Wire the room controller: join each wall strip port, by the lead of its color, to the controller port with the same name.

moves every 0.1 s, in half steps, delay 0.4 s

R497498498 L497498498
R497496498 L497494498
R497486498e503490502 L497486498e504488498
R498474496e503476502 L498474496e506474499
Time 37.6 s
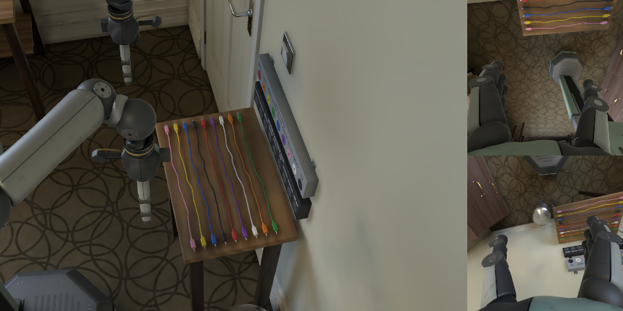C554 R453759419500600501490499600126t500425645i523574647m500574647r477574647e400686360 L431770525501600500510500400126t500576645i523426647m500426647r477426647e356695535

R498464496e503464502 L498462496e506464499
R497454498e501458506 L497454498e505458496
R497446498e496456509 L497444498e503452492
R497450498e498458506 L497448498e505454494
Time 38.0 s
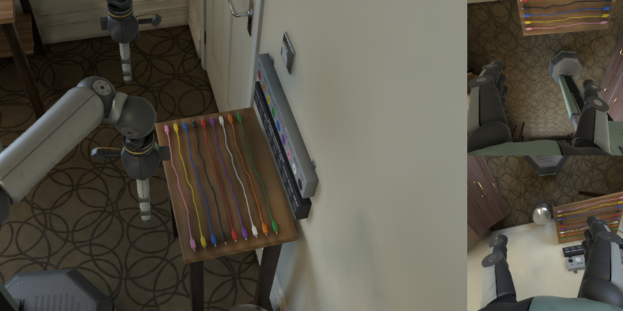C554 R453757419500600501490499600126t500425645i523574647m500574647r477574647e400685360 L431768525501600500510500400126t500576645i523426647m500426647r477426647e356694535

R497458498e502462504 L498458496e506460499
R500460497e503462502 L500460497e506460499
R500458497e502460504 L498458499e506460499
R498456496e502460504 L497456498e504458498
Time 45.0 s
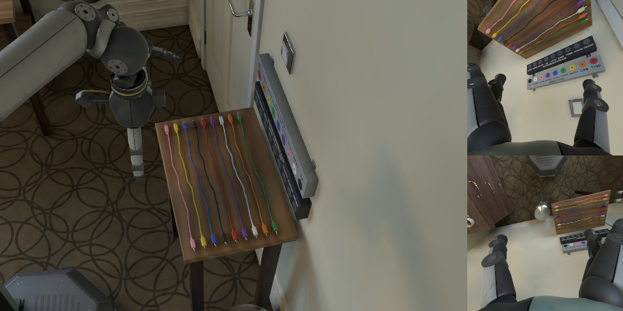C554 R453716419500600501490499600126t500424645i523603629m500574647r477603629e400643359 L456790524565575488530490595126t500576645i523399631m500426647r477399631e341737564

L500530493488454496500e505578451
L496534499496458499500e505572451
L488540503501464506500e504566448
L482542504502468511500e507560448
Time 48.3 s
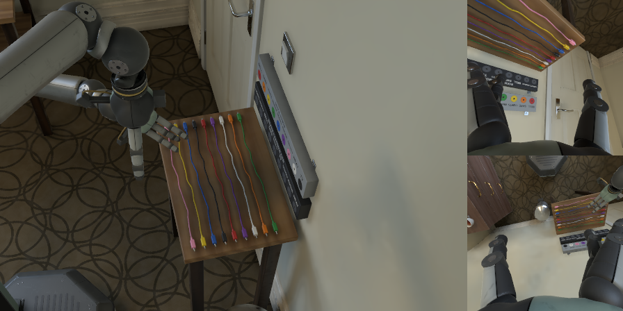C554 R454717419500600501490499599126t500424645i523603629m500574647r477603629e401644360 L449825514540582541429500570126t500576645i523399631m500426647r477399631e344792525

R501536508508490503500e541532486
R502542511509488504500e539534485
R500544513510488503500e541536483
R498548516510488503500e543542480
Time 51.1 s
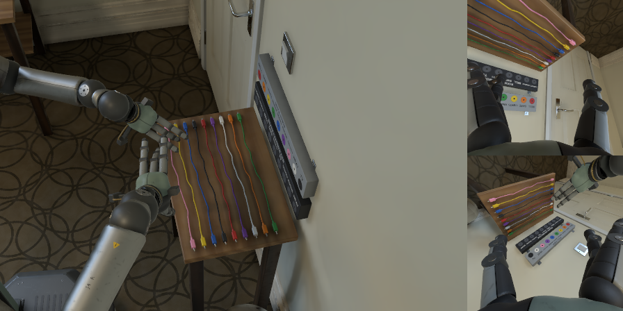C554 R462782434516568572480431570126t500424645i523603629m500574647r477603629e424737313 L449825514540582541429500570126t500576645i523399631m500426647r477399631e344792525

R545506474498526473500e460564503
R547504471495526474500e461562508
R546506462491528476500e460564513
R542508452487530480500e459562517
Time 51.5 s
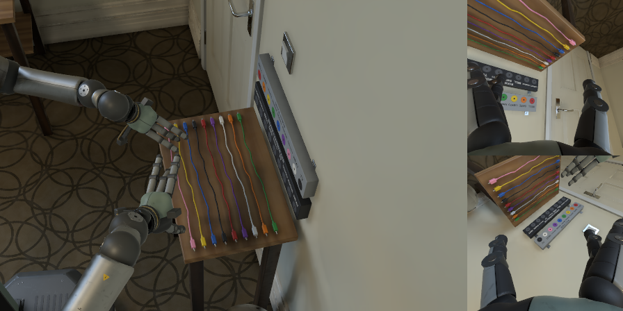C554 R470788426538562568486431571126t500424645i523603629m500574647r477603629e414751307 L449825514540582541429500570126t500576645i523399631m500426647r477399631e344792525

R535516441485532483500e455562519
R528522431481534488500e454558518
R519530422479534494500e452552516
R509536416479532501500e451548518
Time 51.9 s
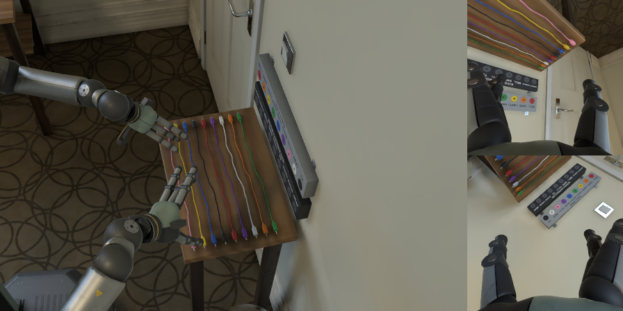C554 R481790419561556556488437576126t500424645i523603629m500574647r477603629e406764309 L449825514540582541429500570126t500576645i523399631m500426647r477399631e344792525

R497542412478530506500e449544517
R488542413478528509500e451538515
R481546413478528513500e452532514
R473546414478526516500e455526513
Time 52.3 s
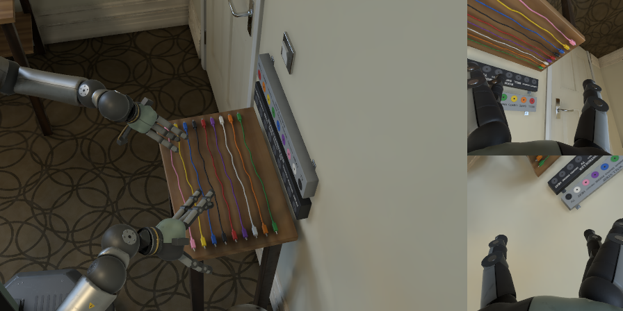C554 R488795403576556531503448585126t500424645i523603629m500574647r477603629e396776312 L449825514540582541429500570126t500576645i523399631m500426647r477399631e344792525

R466546419479524517500e458522509
R461542425481522518500
R458540433483518519500
R459536439485516519500
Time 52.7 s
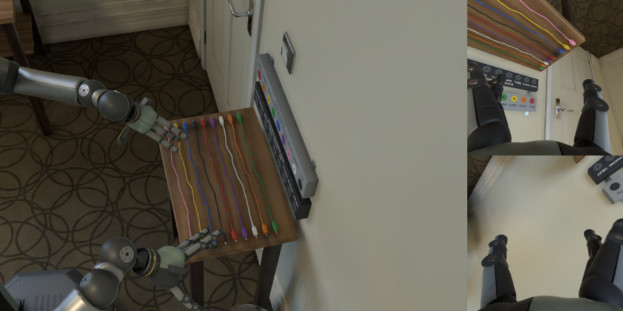C554 R486806382576565505526464590126t500424645i523603629m500574647r477603629e384785315 L449825513540582541429500570126t500576645i523399631m500426647r477399631e344792525

R460532444488514516500e469508504
R461526453489512514500e474504501
R465522461491512516500e479504501
R470518470493508512500e484506505
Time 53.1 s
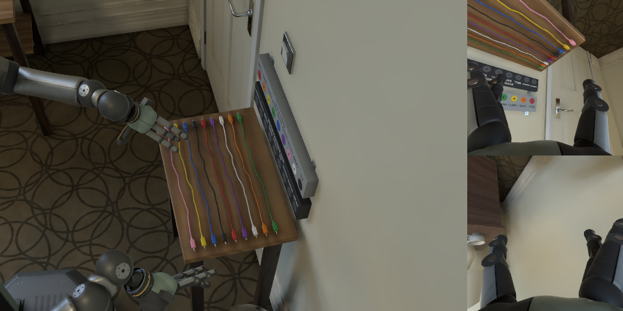C554 R477816365564575483544482588126t500424645i523603629m500574647r477603629e374790317 L449825514540582541429500570126t500576645i523399631m500426647r477399631e344792525

R475514476496506509500e488504503
R483506482495504506500e494502501
R489504492
R495500496499502502500
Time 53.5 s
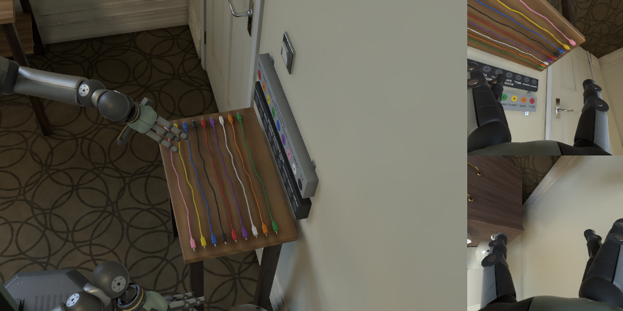C554 R469822354553580472553494584126t500424645i523603629m500574647r477603629e367792318 L449824513540582541429500570126t500576645i523399631m500426647r477399631e344792525

hold
R499498502
hold
B501501500
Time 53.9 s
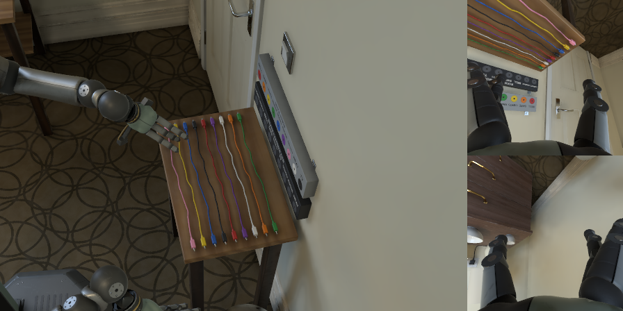C554 R465825350548582468556500583126t500424645i523603629m500574647r477603629e365792318 L449825514540582541429500570126t500576645i523399631m500426647r477399631e344792525

B505505502
B513513506
B522522510
B530530512
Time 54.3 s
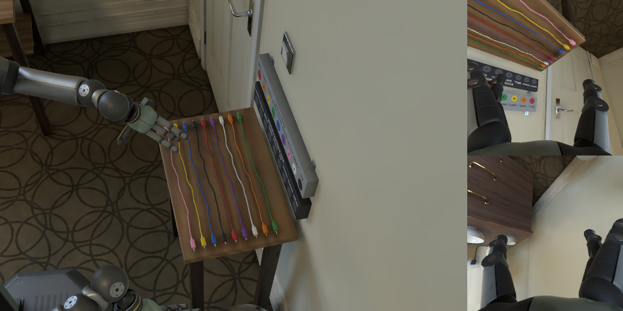C554 R465825350547582467557500582126t500424645i523603629m500574647r477603629e365793318 L449825514540582541429500570126t500576645i523399631m500426647r477399631e344792525

B536536515
B541541517
B543544519
B544545519
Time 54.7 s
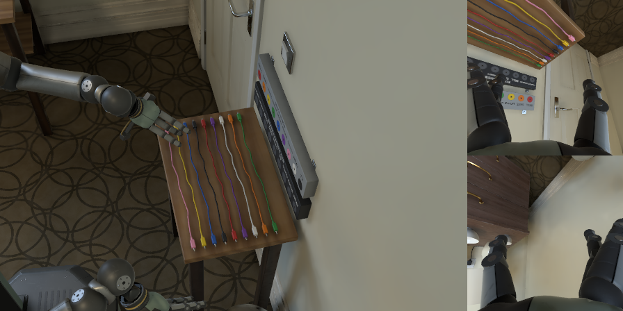C554 R470825357548582469555500583126t500424645i523603629m500574647r477603629e372793325 L451824520540581542427500569126t500576645i523399631m500426647r477399631e347792531

B543544519
B542543518
B539539517
B533533514
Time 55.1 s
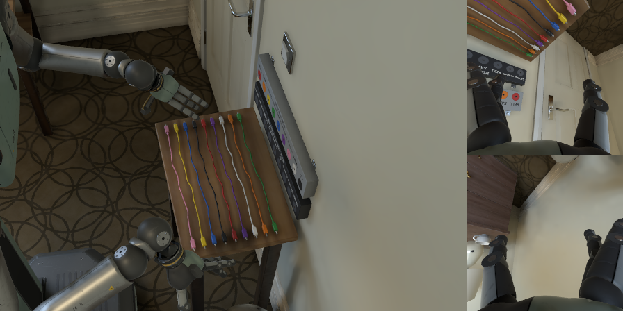C554 R490825384549582471551500586126t500424645i523603629m500574647r477603629e392793346 L462825546537582544424500565126t500576645i523399631m500426647r477399631e357792551

B526526511
B518518508
B509509505
hold
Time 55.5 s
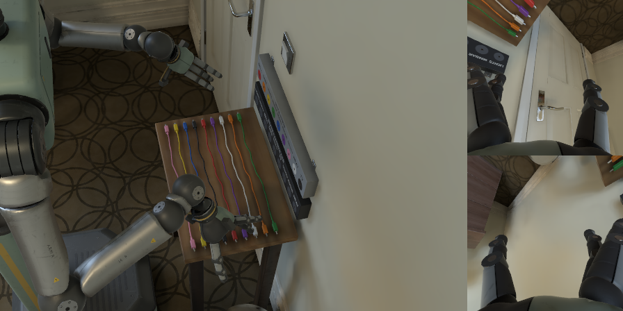C554 R507825414551582473546501589126t500424645i523603629m500574647r477603629e412793370 L471825574535582546421500561126t500576645i523399631m500426647r477399631e365792572

hold
hold
R501500501
hold
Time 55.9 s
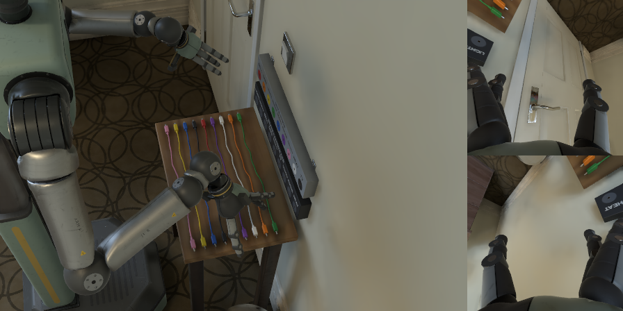C554 R515825429551582474544501590126t500424645i523603629m500574647r477603629e420792381 L475825588533582546419500559126t500576645i523399631m500426647r477399631e369792583

hold
hold
hold
hold
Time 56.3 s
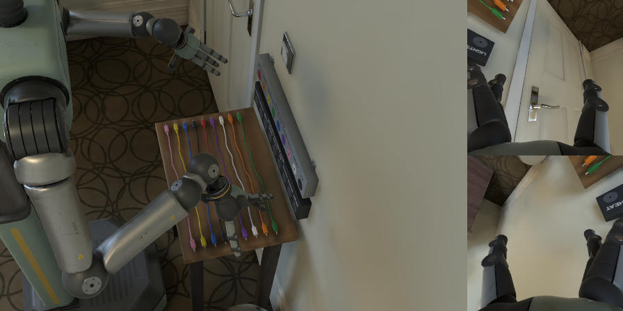C554 R515825427551582475544500590126t500424645i523603629m500574647r477603629e421793381 L474824586534582547419500559126t500576645i523399631m500426647r477399631e369792582

hold
E492501
E468505
E436509
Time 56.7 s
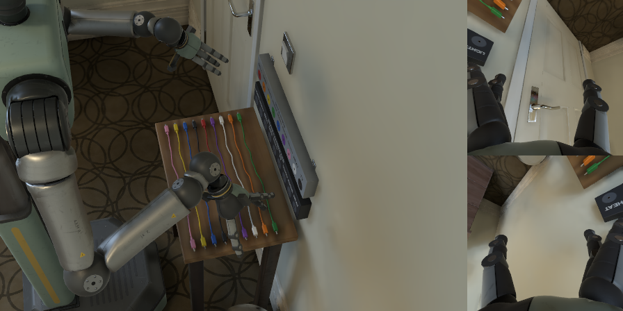C554 R515825428551582475544500590126t500424645i523603629m500574647r477603629e421793381 L474825587534582547419500559126t500576645i523399631m500426647r477399631e369792582

E409513
E399514
E409513
E438509
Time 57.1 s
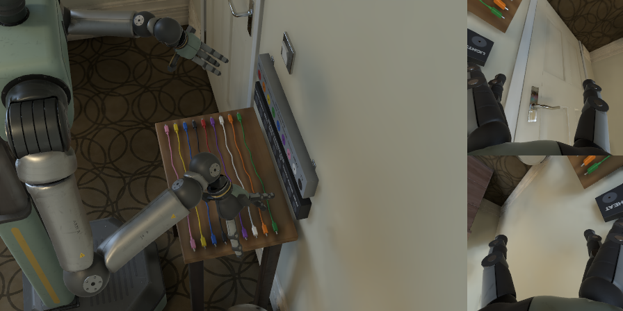C554 R515825428551582475544500590126t500424645i523603629m500574647r477603629e421793381 L475825587534582547419500559126t500576645i523399631m500426647r477399631e369792582

hold
hold
hold
hold
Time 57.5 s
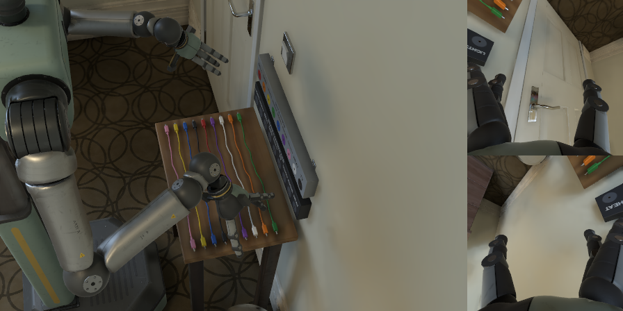C554 R515825428551582475544500590126t500424645i523603629m500574647r477603629e421793381 L474825587534582547419500559126t500576645i523399631m500426647r477399631e369792582

hold
hold
R498508508t500501500m500499500 L502508492t500499500i500498498m500501500r500498498
R498518516t500504500m500496500 L506518483t500496500m500505500
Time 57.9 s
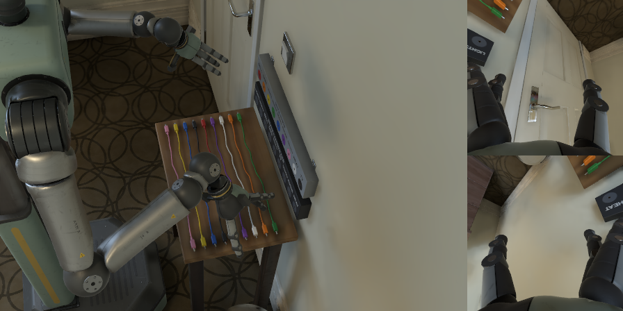C554 R515825428551582475544500590126t500424645i523603629m500574647r477603629e421793381 L474825587534582547419500559126t500576645i523399631m500426647r477399631e369792582

R497520520t500508500m500492500 L507522479t500492500m500508500
R497520520t500510500m500490500 L507522479t500490500m500510500
R497522522t500511500m500490500 L507522479500498500500t500489500m500510500
R497522520500502500500t500509500m500490500 L505522479t500491500m500510500
R497522520t500507499m500490499 L506522477t500493500m500510500
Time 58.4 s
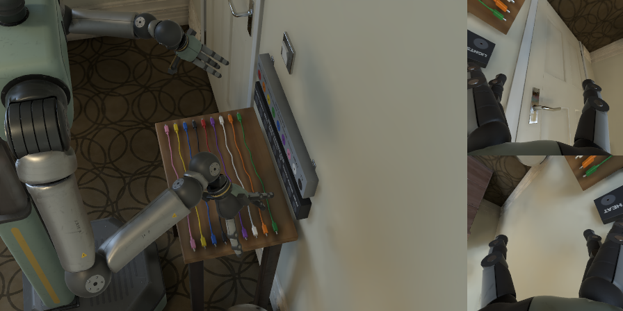C554 R515827429551582475544500590126t500426645i523603629m500572647r477603629e422792381 L475826585534582547419500559126t500574645i523400631m500428647r477400631e370791584

R497522522t500506499m500489499 L508522477t500494500m500511500
R497520522t500506500m500489500 L507522479t500494499m500511500
R497522520t500507500m500489500 L507522479t500493499m500511500
R497522520t500508500m500489500 L507522479t500493499m500511500
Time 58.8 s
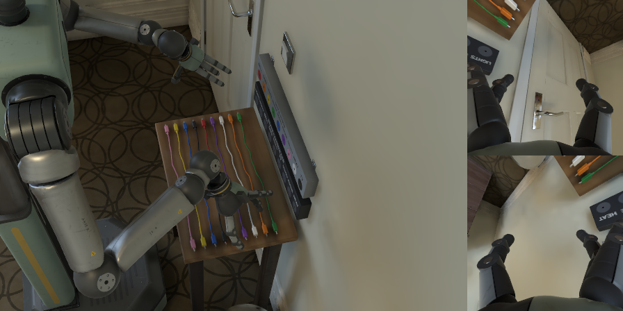C554 R515832434551582474544501590104t500438646i523603629m500559647r477603629e428790380 L477832580533582547418500558104t500562646i523400631m500441647r477400631e375789587

R497522520t500509500m500489500 L507522479t500492500m500511500
R497522522t500509500m500488500 L508522477t500491500m500512500
R497522522t500509500m500488500 L508522477t500491500m500512500
R497520522t500509500m500488500 L507522479t500491500m500512500
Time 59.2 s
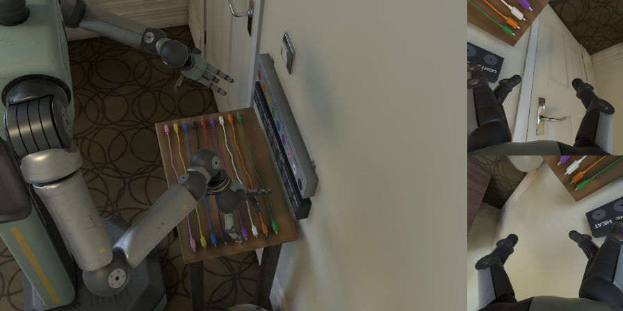C554 R514837439551582474545501589084t500444645i523603629m500546647r477603629e432788381 L480837576533582547418500558083t500555645i523400631m500454647r477400631e380788589

R497520520t500509500m500494500 L507522479500498500500t500491500m500506500
R497522522t500509500m500495500 L508522477t500491500m500506500
R497522522t500510499m500496500 L508522477t500490500
R497520520t500511499m500497500 L507522479t500489500
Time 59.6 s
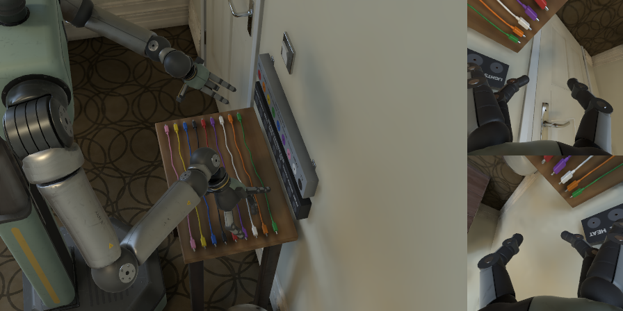C554 R514842443551582474545501589061t500454645i523603629m500533647r477603629e437788382 L482842571533582547418500558061t500546645i523400631m500467647r477400631e385787589

R497522522t500512500 L507522479t500491500
R497522522500502500500t500508498i500499501m500487496r500499501 L507522479t500492498i500499499m500514496r500499499
R497522522t500500501i500499500m500499500r500499500 L508522477t500499500i500498498m500501500r500498498
R497522520t500501500m500502501 L510522478t500497500m500498500
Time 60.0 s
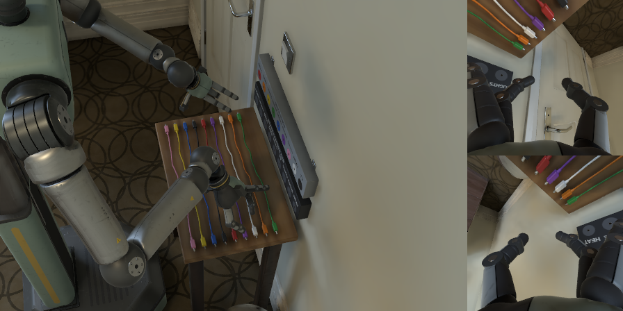C554 R514847448551582474545501589043t500464645i523603629m500525646r477603629e441787385 L484847566533582548418499557043t500536645i523400631m500475647r477400631e390787588

R497522520t500502501i500501499r500501499 L509522480t500497500i500496496r500496496
R501520521t500503500i500502498r500502498 L509522482t500497500
R501522519 L511522482498500500500t500498500
R504524517i500504496r500504496 L514522485r500497498
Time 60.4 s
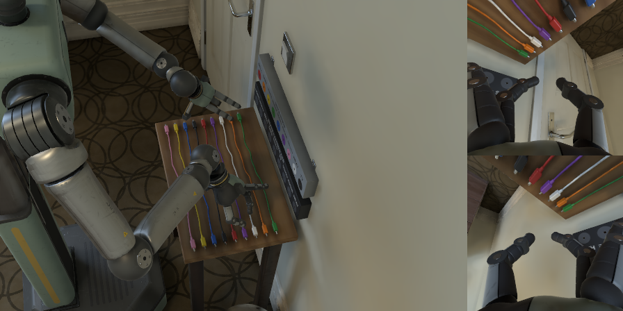C554 R514852453551582473545501589026t500473644i523602630m500517645r477602630e444787389 L486852562533582548418500557027t500528644i523400632m500483645r477400632e395787586

R506524516i500503497r500503497 L514524487
R508524517502500500500i500503498r500503498 L515524489r500497497
R513524514 L518524494r500499499
R515524512i500504496r500504496 L519524497500498500500r500499499
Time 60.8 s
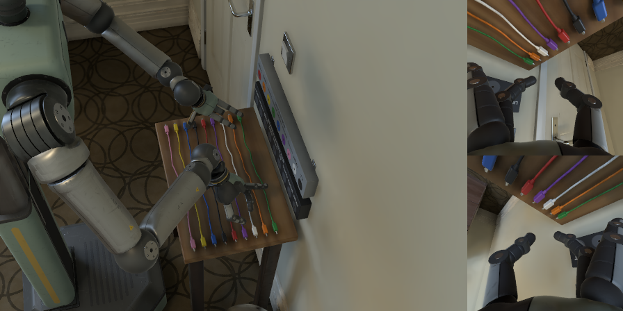C554 R514858457551582473545501589030t500475645i523599632m500522647r477599632e447788394 L489858558533582547418500557030t500525645i523400632m500477646r477400632e400788583

R516524510i500502498r500502498 L518524501
R519522507 L520522501
R519520507500502498500 L520522503
R519522505 L520522503
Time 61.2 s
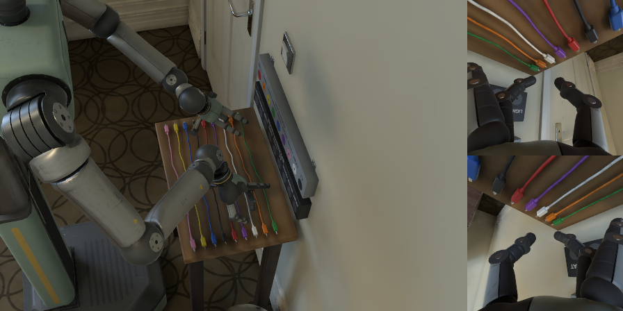C554 R517864461551582474546500589030t500475645i523600631m500523647r477600631e449788399 L493863555533582547418500557030t500525645i523400632m500477646r477398629e404788580

R519520507 L519520507500500498500
R517516504 L517516504
R514514503 L514512503
L508506502
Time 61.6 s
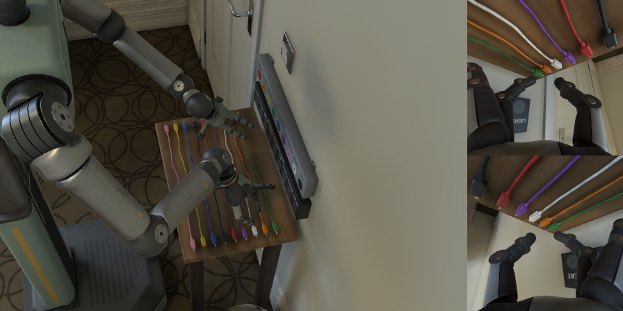C554 R521869463551582473546500589030t500475645i523602629m500523647r477602629e452789404 L498869555532582547417500556030t500525645i523400632m500477646r477397629e409789576

R500500500
R498498500
hold
hold
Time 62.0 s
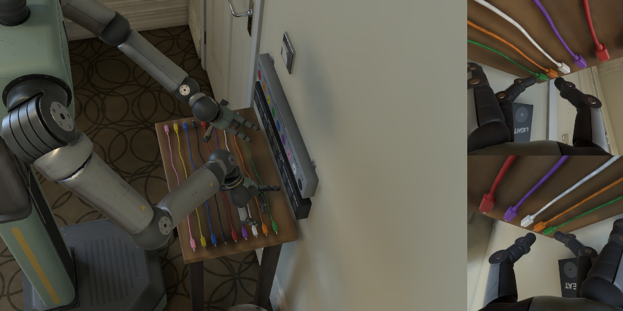C554 R525873464551582473547500588030t500475645i523602629m500523647r477602629e453789409 L502873557532582548417500556030t500525645i523400632m500477646r477397629e412789573

hold
L498500501
R498496500
L498498501
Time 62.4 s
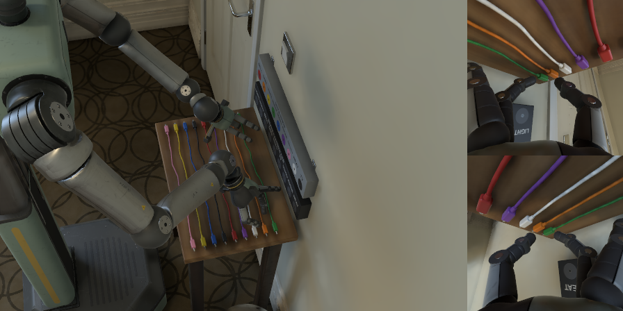C554 R526874464551582473546500589030t500475645i523602629m500523647r477602629e453789409 L502874557532582547417500556030t500525645i523400632m500477646r477397629e413789572

hold
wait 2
R511504499 L510502509
R523510498 L520508518
R532512498 L527510523
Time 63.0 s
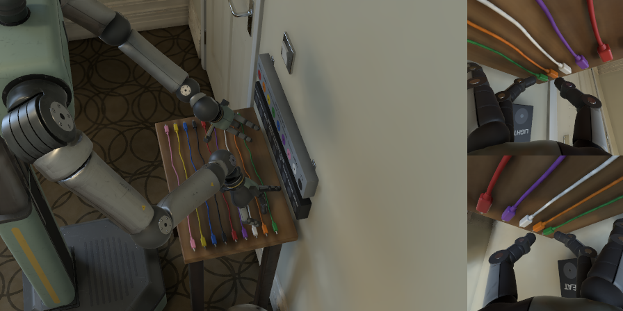C554 R526873464551582473546500589030t500475645i523602629m500523647r477602629e453788409 L502874557532582547417500556030t500525645i523400632m500477646r477397629e412788573

R532512498 L527510523
R528512497 L522508520
R521510497 L518506517
R517508496r500501499 L515506514
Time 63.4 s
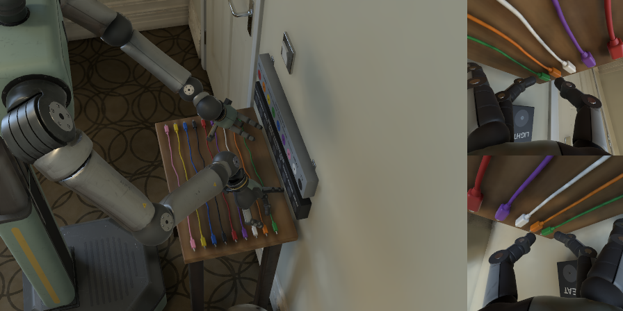C554 R528875464551582473547500588030t500475645i523602629m500523647r477602629e454788411 L504875559532582548417500556030t500525645i523400632m500477646r477397629e414788572

R517512496 L515510512
R515516498r500504497 L514514510
R509516498t500496502 L508514508t500504502r500496496
R502512499t500495502r500505496 L503508505r500495496
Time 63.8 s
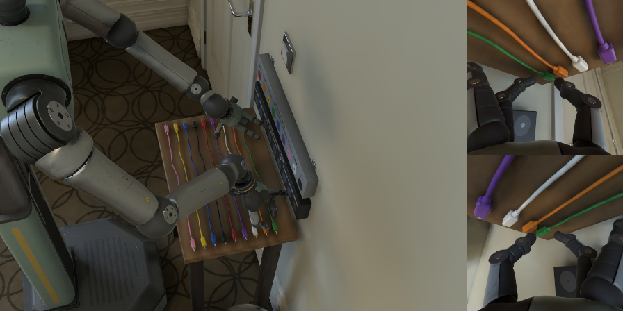C554 R534877463551582473546501589028t500476644i523602629m500523647r477600631e456787415 L509877563532582548418499557029t500524644i523400632m500477646r477400631e418787569

Rt500494502 Lt500505502
Rr500500499
Rr500499501 Lt500503501r500498498
Rt500497501
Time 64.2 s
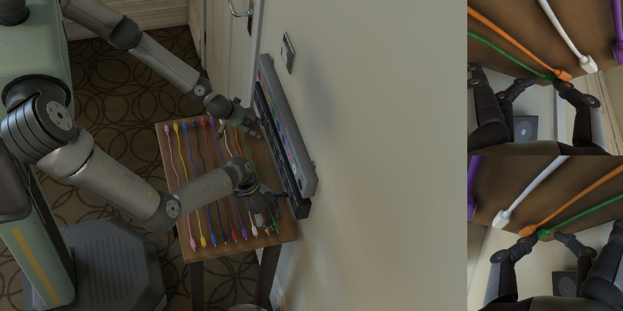C554 R537880463551581473545501589027t500478644i523602629m500523647r477602629e457787418 L512880565532582548418499557028t500523644i523400632m500477646r477399630e420787567

Rt500500501m500498500r500501499 Lt500498500i500497497m500501500r500500499
Rt500505500m500495500 Lt500494499m500504500r500501500
Rm500495500 L499498498t500493499r500499500
Rt500506500m500495500 Lt500494499i500497497m500504500
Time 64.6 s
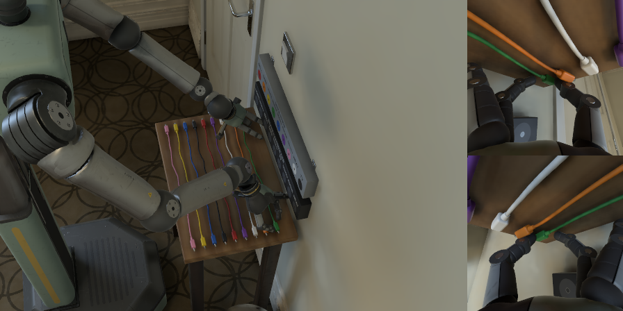C554 R537881463551582473546500589029t500476645i523602629m500523647r477602630e457787419 L512880565532582548418499557030t500525646i523400632m500477646r477397629e420787567

Rt500506500m500495500 Lt500495500m500504500
Rt500506500 Lt500496500m500504500
Rt500510496i500499501m500486494r500501499 Lt500499500m500501500
Rt500522490i500494505m500469483r500498501 Lt500490496i500498498m500515494r500502502
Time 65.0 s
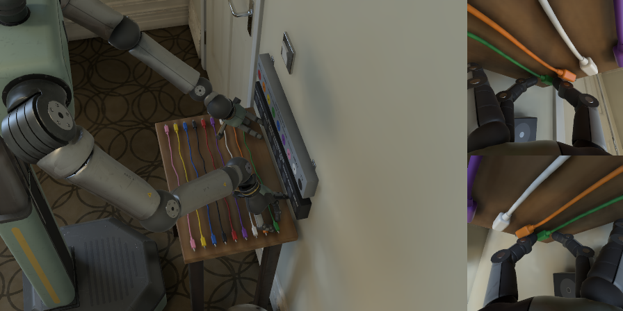C554 R537880463551582473547500588023t500478645i523602629m500519647r477601631e457787419 L512880565532582548417499556024t500522645i523401632m500480646r477399630e420787567

Rt500527485m500462475r500495504 Lt500478490i500501500m500532483r500506505
Rt500523488i500494505m500469481r500493505 Lt500476488i500504503m500535480
Rt500519491i500494505m500473485r500495504 Lt500484493i500506504m500525488r500506505
R497500497t500514494i500493505m500476487r500497502 L496500501t500490496i500504503m500518492r500506505
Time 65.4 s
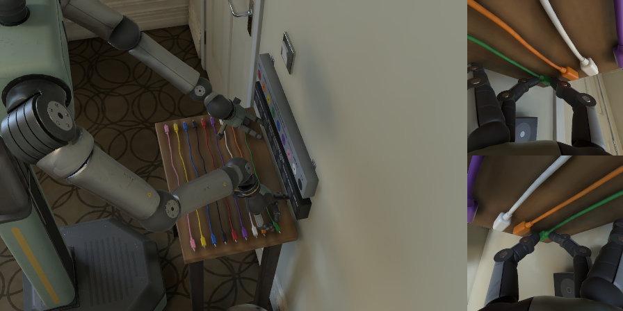C554 R537881462551582473547500588011t500483645i523602630m500512645r477600631e457787419 L512880565532582547417500556016t500517645i523401633m500483646r477398629e420787567

R498500501t500512495i500493505m500479489 L499500498t500490496m500520491r500507505
R497502505t500508497i500494504m500484492 L500502494t500492497i500501500m500517492r500507505
R496502509t500505499i500494504m500490496r500499501 L501502490t500495498m500512495r500504503
R494502507t500501500i500496502m500496499 L501502490t500498500i500499499m500505498r500503502
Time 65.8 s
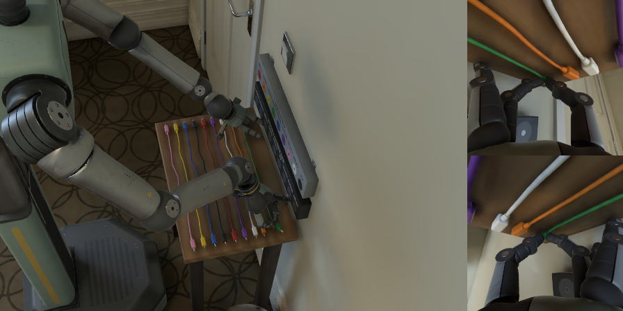C554 R537880463551582474546499589002t500489642i523595636m500509644r477590639e457787419 L512880564533582547417501556001t500509642i523409639m500490644r477404635e420787567

R495502505t500501500i500499500m500497499r500500499 Lt500499500i500497498m500504498r500501500
R495504503498500501500t500498500i500503498m500501500r500504497 Lt500502501i500489492m500500499r500497498
Rt500493501i500505497m500508502r500510493 Lt500508501i500484488m500493501r500491494
Rt500490501i500505497m500513502r500511492 Lt500512502i500490492m500488502r500490492
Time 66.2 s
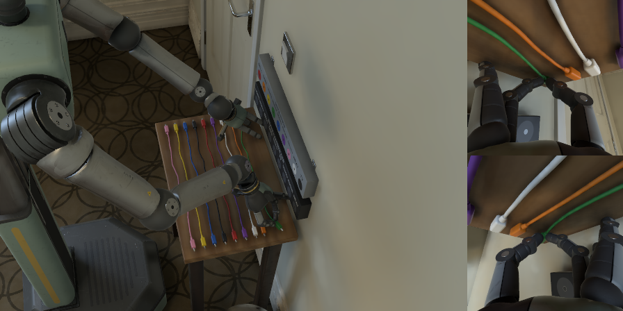C554 R537880465551582474547499588003t500488643i523589640m500508644r477590639e457787420 L513879563533582547417501556002t500510643i523413641m500490645r477410640e420787566

Rt500491501i500505496m500513502r500509493 Lt500512501i500495496m500488502
Rt500492501i500505496m500508501r500506495 L498498500t500508501i500495495r500495496
Rt500493501i500506495 Lt500504500
Rt500494501i500508493 Lm500499500
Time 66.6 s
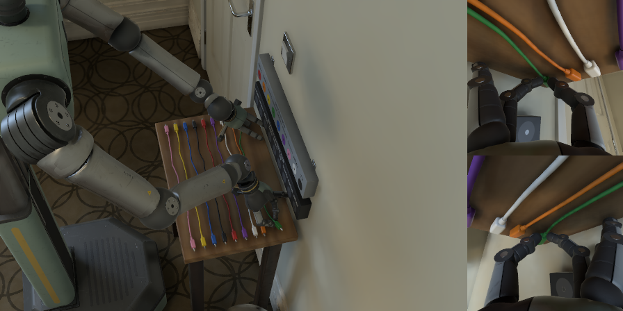C554 R536881465551582473547499588011t500484644i523593637m500512645r477595636e457787421 L512880562533582547417501556009t500515644i523404635m500487645r477406636e421787565

Rt500495501i500505496 Lr500496496
Rt500496501i500502498 Lr500496497
hold
hold
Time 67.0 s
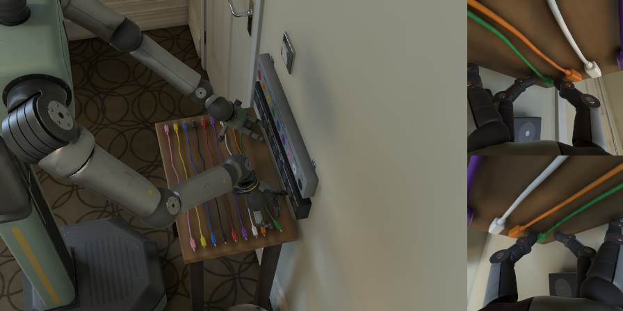C554 R537881466551582473547500588027t500477644i523600632m500522647r477602630e457787421 L513880562532582547417500556028t500524645i523399630m500478647r477402633e421787565

R502500490500496500500t500497501i500502498 L500498502500504500500
R506500485500492500500 L500498506500506500500
R507500481500490500500t500498501 L500496508500506500500
R506500485500490500500 L500496506500506500500
